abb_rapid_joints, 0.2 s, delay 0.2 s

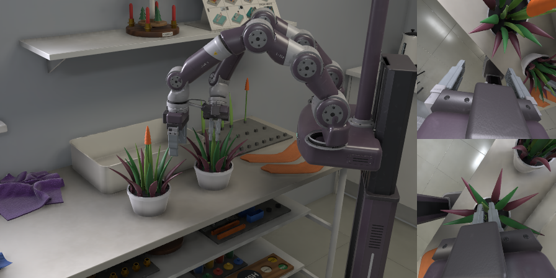R joints -7 44 6 104 55 39 -136, 454 -28 209, -4 51 -86, 100 8 1, 13. L joints 6 33 17 78 0 52 -6, 522 238 283, 0 0 -100, 0 -100 0, 94. Torso joints 795. Base. Camera 144 1649 922, 18 -90 -39, -98 -20 2
T_ROB_R: MoveAbsJ [-6.5,43.8,6.2,103.5,54.8,38.9,-135.8], vmax, fine, tool0;
T_ROB_R: g_MoveTo 12.7;
T_ROB_L: MoveAbsJ [6.0,33.1,16.8,78.2,-0.1,51.9,-6.0], vmax, fine, tool0;
T_ROB_L: g_MoveTo 94.0;
Set_torso [794.8];
Set_base [0.0,0.0,0.0];

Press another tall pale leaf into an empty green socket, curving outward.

T_ROB_R: MoveAbsJ [-7.0,42.4,5.7,104.3,52.8,39.2,-133.1], vmax, fine, tool0;
T_ROB_R: g_MoveTo 24.7;
T_ROB_L: MoveAbsJ [6.0,32.6,16.9,78.7,0.0,51.8,-6.0], vmax, fine, tool0;
Set_base [0.2,0.0,0.0];
